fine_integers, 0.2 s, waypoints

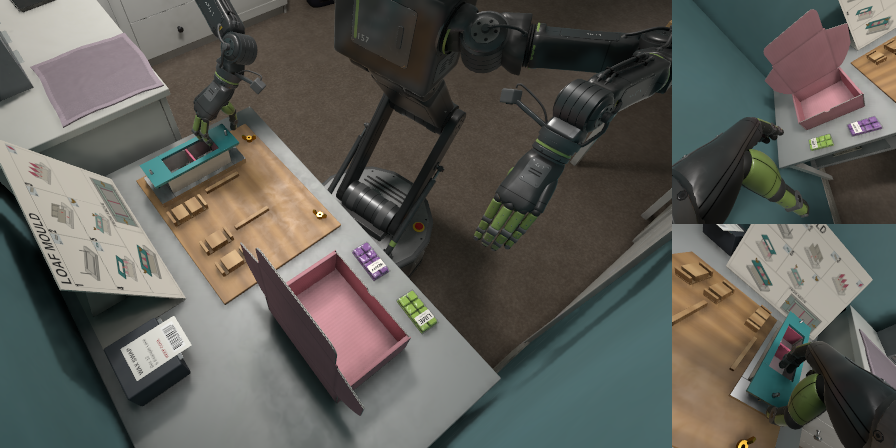R 428 -241 102, -2 -1 -100, 98 -22 -2, 59, tips 15 10 124, 24 83 126, 6 84 126, -10 39 64, -22 39 58. L 345 441 289, 0 0 -100, -100 0 0, 96, tips 15 12 123, 21 -106 124, 4 -106 125, -13 -107 122, -28 -104 102. Base. Camera 874 468 942, -43 -31 -85, -63 78 3
42751,-24149,10247,-24458,-19632,348,5894,1458,964,12424,2392,8340,12575,623,8376,12574,-1008,3945,6421,-2184,3941,5847,34481,44069,28914,22199,-22193,-9,9600,1504,1197,12309,2110,-10565,12424,398,-10619,12530,-1254,-10691,12154,-2814,-10436,10222,0,0,0

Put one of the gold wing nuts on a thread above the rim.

42682,-23746,12783,-24458,-19625,365,3980,1458,2164,12424,2392,7240,12475,623,7176,12474,-1010,4042,6580,-2167,4000,5832,34510,44115,28865,22203,-22203,-5,9600,1501,1195,12310,2112,-10563,12425,398,-10617,12531,-1257,-10692,12153,-2817,-10435,10224,-15,24,-1
